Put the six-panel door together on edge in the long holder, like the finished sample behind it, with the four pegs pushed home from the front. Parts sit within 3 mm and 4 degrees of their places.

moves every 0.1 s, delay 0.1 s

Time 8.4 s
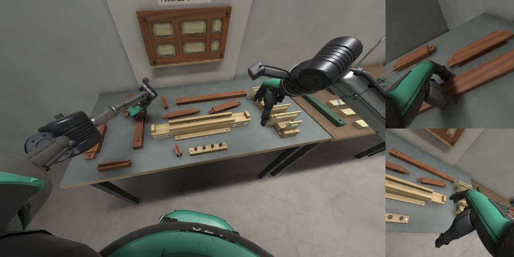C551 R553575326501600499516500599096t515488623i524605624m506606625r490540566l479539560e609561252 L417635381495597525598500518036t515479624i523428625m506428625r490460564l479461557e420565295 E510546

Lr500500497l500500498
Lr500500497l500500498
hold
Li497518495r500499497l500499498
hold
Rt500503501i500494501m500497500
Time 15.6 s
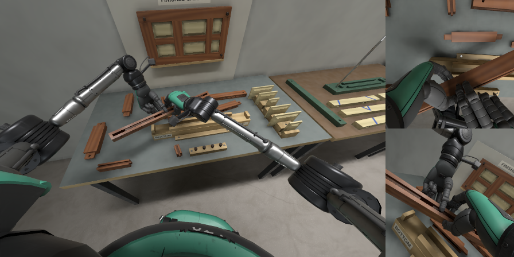C551 R472598351464587533447452570020t515529624i524564625m506564625r490540558l479540552e571579269 L464600349571550450538413468036t515479624i523428625m506428625r490458556l478458551e403562287 E510546

Lt500501500i500499500m500499500
Lt500501500i500498500m500498500
Rr500502499l500501499 Lt500502500i500498500m500498500
Lt500508500i500492500m500492500r500500503l500501503
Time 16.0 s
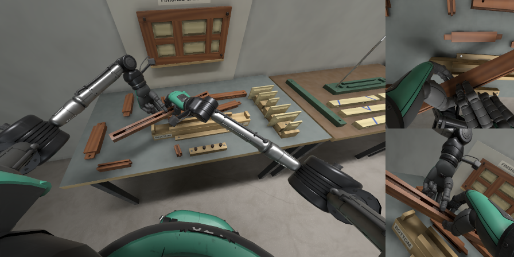C551 R473598351464587533447452570020t515529624i524564625m506564625r490541557l478541551e571579269 L464600349571550450538413468041t515481624i524425626m506425626r490458556l478458551e403562287 E510546

Li500492500m500490499r500501504
Li500495499m500494499r501503504l501502506
Lm500500499r500501505l500501503
Lm500502500r500500504l500500503
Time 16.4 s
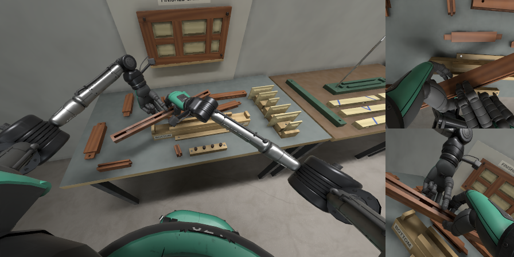C551 R472598351464587533447452570020t515529624i524564625m506564625r490543556l478541551e570579269 L464600349571549450538413468056t515488624i524418626m506416625r490459560l478459554e403562287 E510546

Lr500499503l500500502
Lr500500502
L501499499r500500502
L498498501l501500501
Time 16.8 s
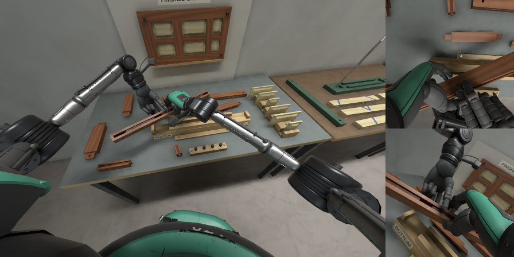C551 R472598351464587533447452570020t515529624i524564625m506564625r490543556l478541551e570579269 L464600349571550450538413468057t515489624i524417625m506417625r490460564l478460558e403562287 E510546

L493495504
L487489508
L480484512501500500500l500501501
L481480508505502502500
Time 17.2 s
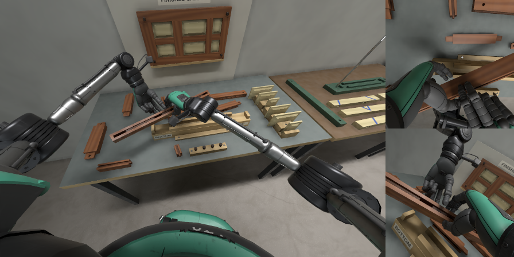C551 R472598351464587533447452570020t515529624i524564625m506564625r490543556l478541551e570579269 L461598351571549450538413468057t515489624i524417625m506418625r490460566l479460559e403560288 E510546

L489478495511504504500
L499478483515506506500
L504481477516507506500
L506483478516507506500
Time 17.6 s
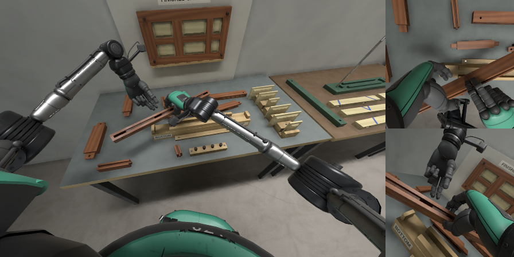C551 R472598351464587533447452570020t515529624i524564625m506564625r490543556l478541551e571579269 L455589350565560454540421454057t515489624i524417625m506418625r490460566l478461560e397557285 E510546

L506485481517507506500
L505486484517507505500
L504487486516507505500
L504488489516507506500
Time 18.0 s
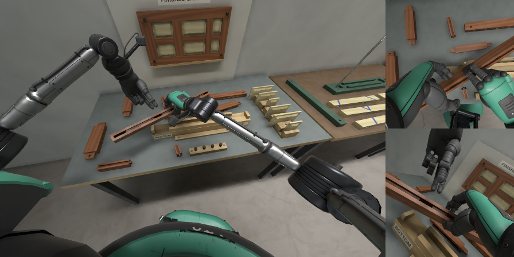C551 R472598351464587533447452570020t515529624i524564625m506564625r490543556l478541551e570579269 L457583342555576465540439432057t515489624i524417625m506418625r490460566l478461560e388554278 E510546

L504490491516507506500
R502498500 L504491494516507505500
R504498500500501499500 L502492498516507505500
R508497501499503498500 L501493501516507506500
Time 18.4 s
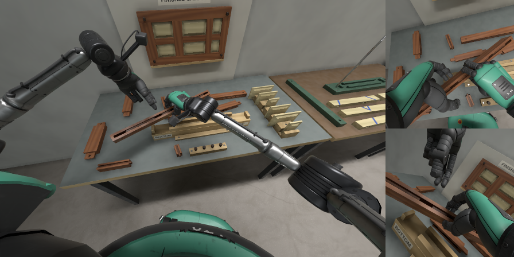C551 R473598351464587533447452570020t515529624i524564625m506564625r490543556l478541551e571579269 L459579339545587480537462415057t515489624i524417625m506418625r490460566l478461560e384551273 E510546

R512497502497505498500 L501494503517507506500
R518497503496507497500 L501496506517506506500
R524497503495509495500 L501497508516506506500
R529496504494511494500 L500498510516507505500
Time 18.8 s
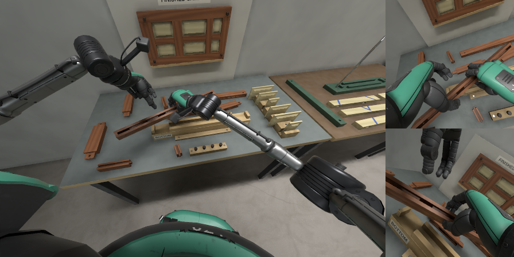C551 R477598352468589533450455574020t515529624i524564625m506564625r490543556l478541551e572579269 L459577341536593496530484406057t515489624i524417625m506418625r490460566l478461560e381548269 E510546

R533494506492513493500 L499498511515506505500
R535494506492513492500 L499499509512505504500
R537494507492514492500 L500500506508503502500
R535495507492513493500 L500500503505501501500
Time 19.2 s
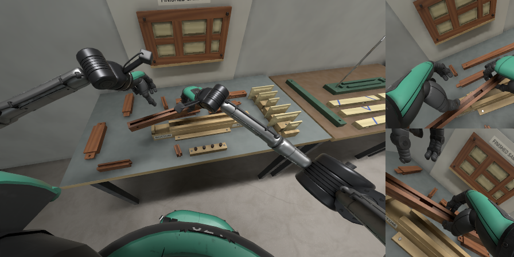C551 R490596354482594528460467586020t515529624i524564625m506564625r490543556l478541551e575577269 L458576346529595514522508403057t515489624i524417625m506418625r490460566l478461560e379548267 E510546

R530495506493512494500
R525496505494510494500 L500499500500500500500
R520497503496507495500
R514497502497505497500e503493504
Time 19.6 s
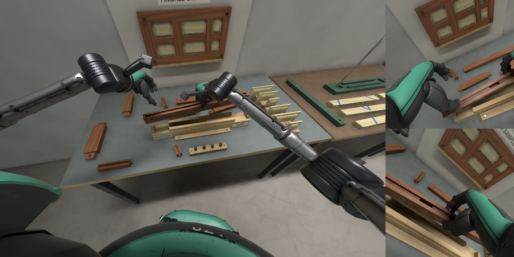C551 R505595357496598519475481595020t515529624i524564625m506564625r490543556l478541551e576573271 L458577347528594519519514403057t515489624i524417625m506418625r490460566l478461560e379548266 E510546

R509498501498504498500
R505498501
hold
hold
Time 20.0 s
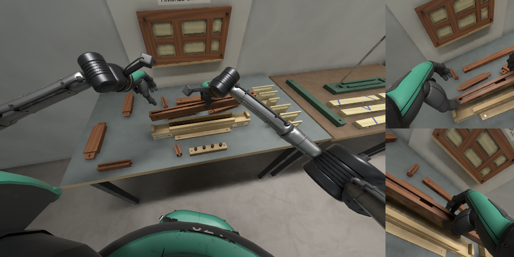C551 R511594357502599515481486597020t515529624i524564625m506564625r490543556l478541551e577571272 L458576347528594519519514403057t515489624i524417625m506418625r490460566l478461560e379548266 E510546

hold
L499507498t500495500i500506500m500505500
L499515497
L499526495501500499500i500502501m500501500
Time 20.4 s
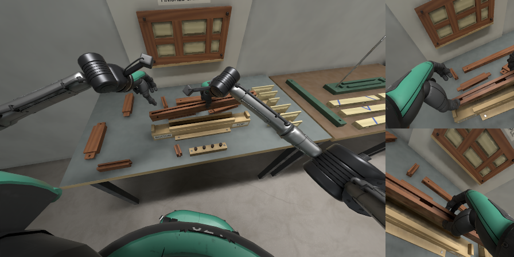C551 R511594358502599515481486597020t515529624i524564625m506564625r490543556l478541551e577571272 L458578347528594519519514403055t515488624i524419625m506419625r490460566l478461560e379548266 E510546

L500535494501501498500t501486498i499506500m500506499r500500498l501499498
L502536496t500498500i500501500m500501500r500501500l501500500e499505495
L504531500500500499500t500491499i500506499m500506499r500500499l500500499e503509501
L506523502t499506501i501498500m500498501r500500501l500500501e505511504
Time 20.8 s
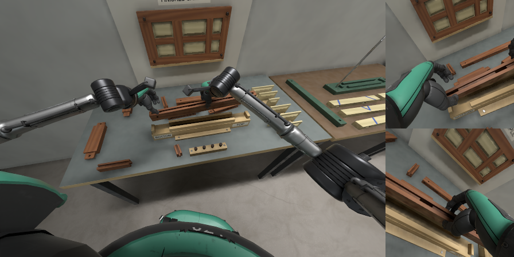C551 R511594358502599515481485597020t515529624i524564625m506564625r490543556l478541551e577571273 L458591345530593519519514403038t516478623i523425625m506424625r490460565l479461559e378549263 E510546

L506516503
L503508502
Lm500499500
hold
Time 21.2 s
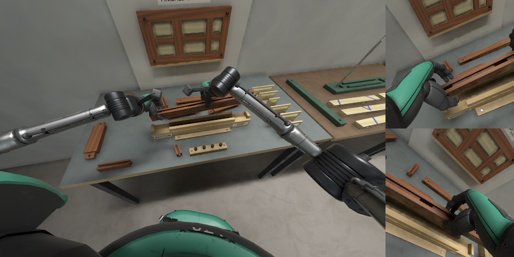C551 R511594358502599515481486597020t515529624i524564625m506564625r490543556l478541551e577571272 L460599346530593519519514403045t515483624i524423625m506423626r490460566l479461560e379553264 E510546

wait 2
Lt500496500i500502500m500503500
Lt500491500i500508500m500509500
Lt500488500i500512500m500512500
Lt500488500i500512500m500513500
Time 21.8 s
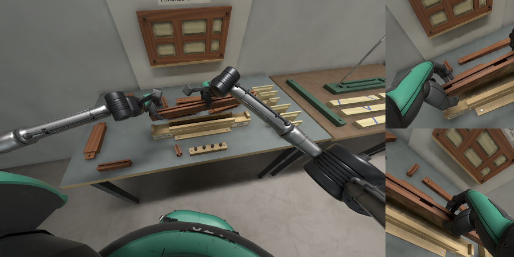C551 R511594358502599515481486597020t515529624i524564625m506564625r490543556l478541551e577571272 L460599346530593519519514403042t515482625i524425625m506425625r490460566l479461560e380553264 E510546

Lt500489500i499512500m500511500
Lt501497499i499501500m500501499
Lt501490496i499502498m500502497r500500498l500500498
Lt502483494i499505497m499505496r500500497
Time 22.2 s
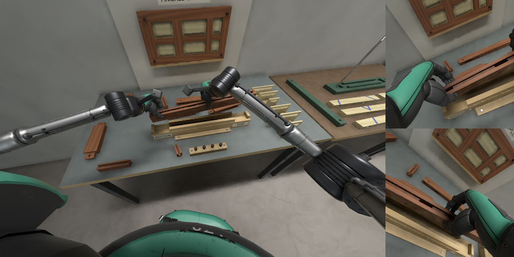C551 R511594358502599515481486597020t514529624i524563625m506564625r490543556l478541551e577571272 L460598346530593519519514403023t515473626i524436626m507436627r490460566l479461560e380553264 E510546

Lm499507497r500500497l501500497
Lt501484496i499509498m499509497r500500497
Lr500500497l501499498
Lm500509497r500500497l500500498
Lr500500497l500500498
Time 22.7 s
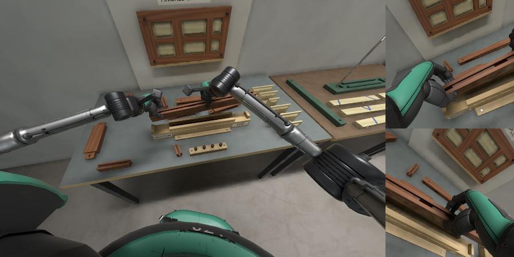C551 R511594358502599515481486597020t515529624i524564625m506564625r490543556l478541551e577571272 L460598346530593519519514403021t515471624i524435625m506435625r490460562l479460556e380553264 E510546

R501500499 L500501499
R501505500499501500500 L500505500r500499497l500499498
R501512500499501501500t505527490 L500511501500500501500
R500517500500501502500 L499516501499501502500
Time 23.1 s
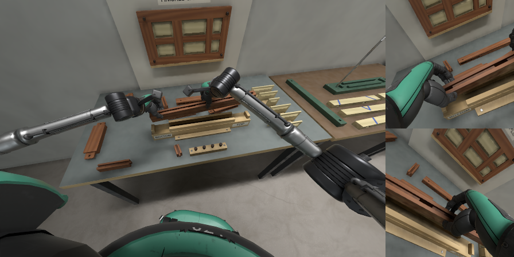C551 R511595358502599515481486597020t515529624i524564625m506564625r490543556l478541551e577572272 L460599346530593519519514403021t515471624i524435625m506435625r490460559l479460553e380553264 E510546

R501520500500501502500 L500518502499501502500r500499499l500499498
R501519501499501502500 L500515502
R501515501 L500513501500500501500
R500509500 L500509500t501484495r499499499
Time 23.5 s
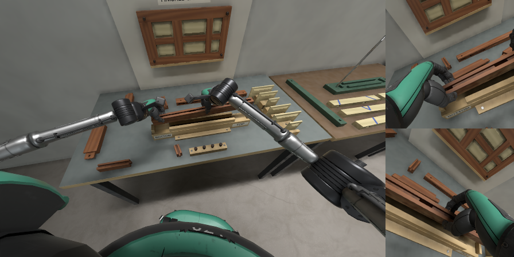C551 R512603358500599514482486597020t515528624i524563625m506564625r490543556l478541551e577575270 L460606347529594518518513402021t515471624i524435625m506435625r490459557l478459551e381556265 E510546

R500505499 L500506500
R500504499 L499504499
R500504500 L500504499
R500503500 L500504500
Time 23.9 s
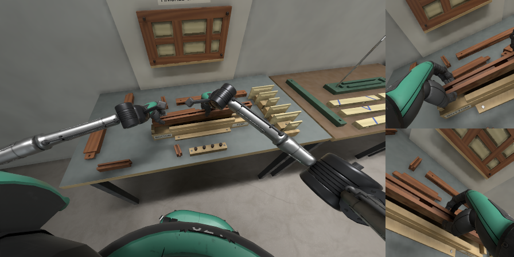C551 R511608358500599513483487598020t515528624i524564625m506564625r490543556l478541551e577576269 L460610347528594518518513402021t515471624i524435625m506435625r490458556l478459551e382558265 E510546

R500503500 L500505500
R500503500 L500504499
R500503499 L500504499
R500503499 L500504500
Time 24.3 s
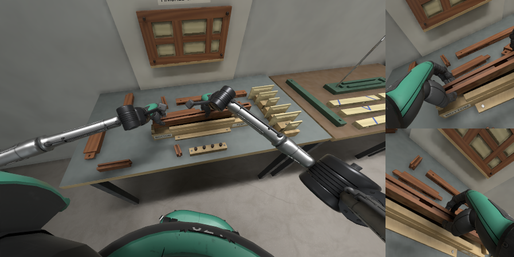C551 R511610358500599513483487598020t515528624i524563625m506564625r490543556l478541551e576577268 L460612347528594518518513402021t515471624i524435625m506435625r490458556l478459551e382559264 E510546

R500503500 L500504500
R500502499 L499503499499500500500
R499501499499501500500 L499502498498500500500
R499501499498501500500 L499502499498500500500
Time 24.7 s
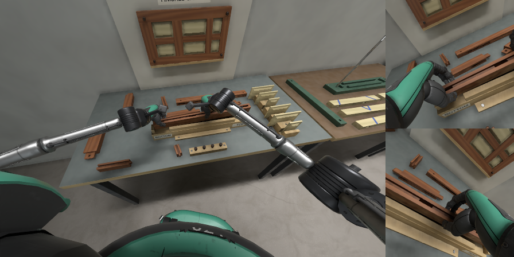C551 R511612358500599513483487598020t515528624i524563625m506564625r490543556l478541551e576578268 L460614347528594517518513402021t515471624i524435625m506435625r490458556l478459551e382559264 E510546

R500501499497500500500 L499502499498500500500
R500500499
hold
hold
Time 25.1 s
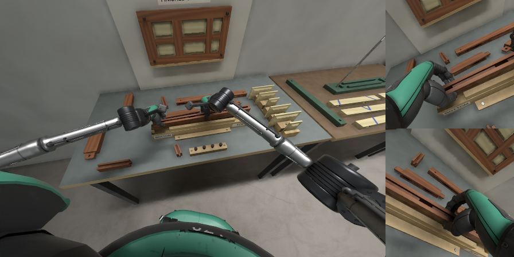C551 R511613357500599510483490598020t515528624i524564625m506564625r490543556l478541551e575577268 L460615347528595515518510402021t515471624i524435625m506435625r490458556l478459551e382559264 E510546

R500499499499500500500 L500501499499501500500
R499501500498500500500 L499502500497501499500
R498502501497501499500 L499503500496500499500
R498502501496501499500 L499503500496500499500
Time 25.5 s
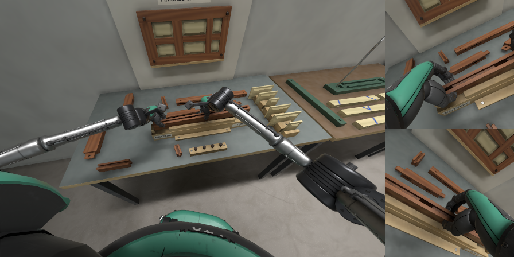C551 R511613357500600508483492598020t515529624i524564625m506564625r490543556l478541551e575577269 L460615347529595512517508402021t515471624i524435625m506435625r490458556l478459551e382559265 E510546

R499501501 L499502500497500499500
R499501500497500500500 L499502500497500500500
R499501500 L499501500
R499502500498500501500 L499502500498500501500
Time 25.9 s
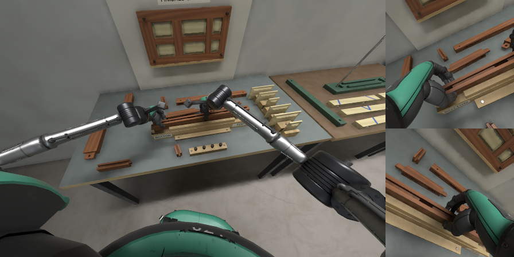C551 R510614358501600503483497599020t515529624i524564625m506564625r490543556l478541551e572576271 L459617348529595508517503402021t515471624i524435625m506435625r490458556l478459551e383559266 E510546

R500504500 L500502500
R500504500499500502500 L500502500498500502500
R500504500498500502500 L500501500
R501504500498500502500e501498500 L500501500499500502500
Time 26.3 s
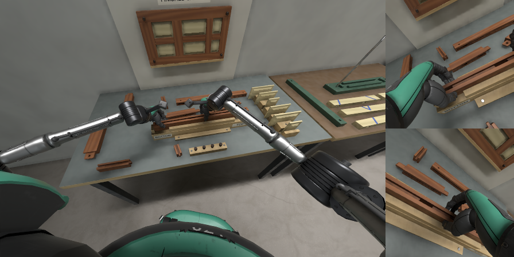C551 R511617358499600501483499599020t515529624i524564625m506564625r490543556l478541551e572576271 L459618348527596506517501401021t515471624i524435625m506435625r490458556l478459551e384560267 E510546

R500504500499501502500e502498500 L500501500499500502500
R500503500 L500501500498500501500
R500501500499500501500
L500500500
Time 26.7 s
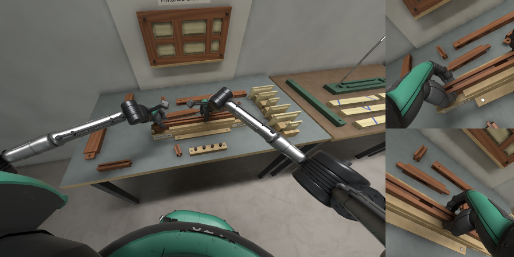C551 R511619359497600499484500599020t515529624i524564625m506564625r490543556l478541551e572576271 L460618348526597504517499401021t515471624i524435625m506435625r490458556l478459551e385561268 E510546

R500500500500500500500
hold
Rt504521493i498489497m500490496 Lt501488497i499506498m500506498r500499500
Rt501507498i499496499m500497499 Lt500496499i500502499m500502499
Rt500499500i500501500m500501500 Lt500501500i500499500m500499500r500501500
Rt500499500i500501500 Lt500501500i500499500m500499500r500501500
Rt500499500i500502500m500502500 Lt500502500i500498500m500498500
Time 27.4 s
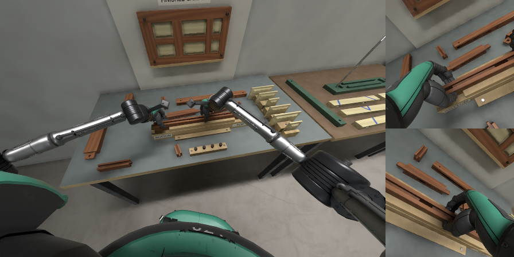C551 R511619359497600499483500599022t515527624i523564625m506565625r490543556l478541551e572576271 L460618348526597504517499401023t515472624i524434625m507435625r490457556l478459551e385561268 E510546

Rt500498500i500502500m500502500 Lt500502500i500498500m500498500
Rt500495500i500505500m500506500r500499501l500499501 Lt500505500i500495500m500495500r500500501l500501501
Rt501492500i500509500m500508500r500497503 Lt500510500i500490500m500490500r500502503
Rm500507500r500498506l500499504 Lt500514500i500486500m500486500r500501506l501502505
Rt500497500r500499504 Lt500512500i499488500m500488500l501501504
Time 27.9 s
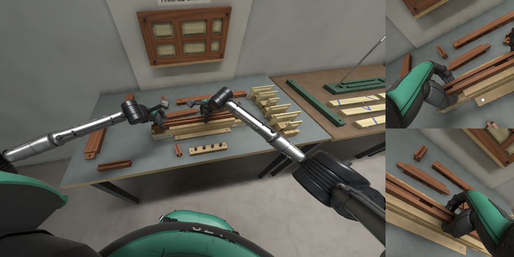C551 R511619359497600499484500599035t515521624i524571626m506572625r490541557l478541551e572576271 L460619348526597503517499401036t515479624i524428625m507428625r490459557l478459552e385561268 E510546

Rr500500503l501499506 Lr500500503
Rr500500502 Lr500500502l500499503
Rr500500502l501499504 Lr500500502
Rr500500502 Lr500500502l500500502
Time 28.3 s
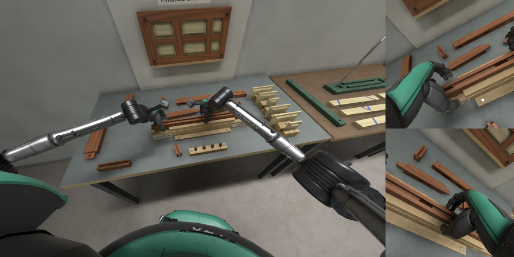C551 R511619359497600499484500599042t515518624i524575626m506575625r490540562l478539557e572576271 L460618348526597504517499401059t515490624i523416625m507416625r490460562l478460556e385561268 E510546

Rr500500502 Lr500500502l500500501
R500500499r500500502 Lr500500502
Rr500500502 Ll501500501
R500500499
R500499499 Ll500501501
R500493499 Ll500501501
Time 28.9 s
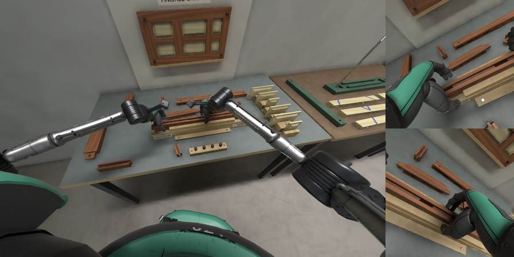C551 R511619358497600499484500599042t515518624i524575626m506575625r490540566l479539560e572576271 L460618348526597504517499401060t515491624i523416625m507416625r490460566l479460559e385561268 E510546

R502486500 L500499500
R508477502501499500500 L500494500
R516471505 L500487500500500501500
R529474509502498500500 L503476504
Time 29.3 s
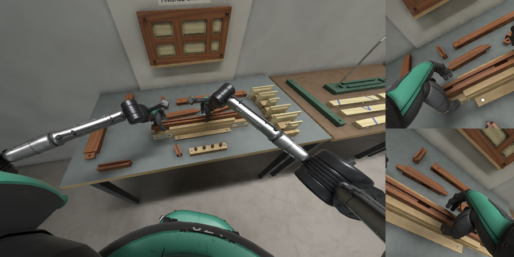C551 R513613359497600500483500599042t515518624i524575626m506575625r490540566l479539560e574575271 L460618348526597503517499401060t515491624i523416625m507416625r490460566l479461560e385561268 E510546

R542481512502497500500 L506469511500499502500
R548485514503496500500 L514472524499498505500e520504526
R549486516503496501500 L521482535498498508500
R549487516503497501500 L525496542498497509500
